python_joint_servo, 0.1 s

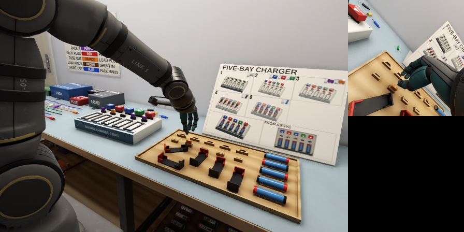R joints 18 1 1 121 40 19 -50, 496 -82 884, 14 0 -99, 99 0 14, 13, tips 13 26 104, 17 52 106, 4 52 105. Torso joints 406. Base. Camera -40 -338 1130, 82 48 -32, 51 -86 3
arm.servo_j([0.311, 0.014, 0.010, 2.106, 0.695, 0.334, -0.880])
arm.gripper.move(0.013)
arm.move_thumb(0.013, 0.026, 0.104)
arm.move_index(0.017, 0.052, 0.106)
arm.move_middle(0.004, 0.052, 0.105)
torso.move(0.406)
base.move(0.000, 0.000, 0.000)

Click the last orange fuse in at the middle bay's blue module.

arm.servo_j([0.326, 0.025, 0.005, 2.155, 0.836, 0.297, -1.034])
arm.move_index(0.018, 0.052, 0.105)
